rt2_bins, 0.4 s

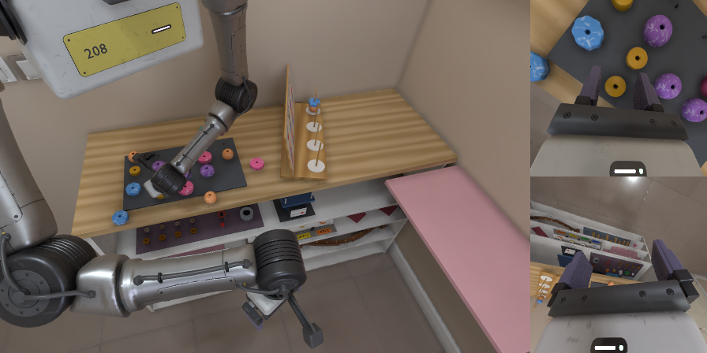R 506 -43 1081, 0 0 -100, 0 -100 0, 94. L -62 -19 897, -67 -3 -74, -4 100 0, 51. Base. Camera 630 -195 1679, -46 45 -76, 69 73 1

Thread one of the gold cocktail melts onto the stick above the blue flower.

0 128 128 128 128 128 128 0 128 128 112 128 128 128 118 128 128 128
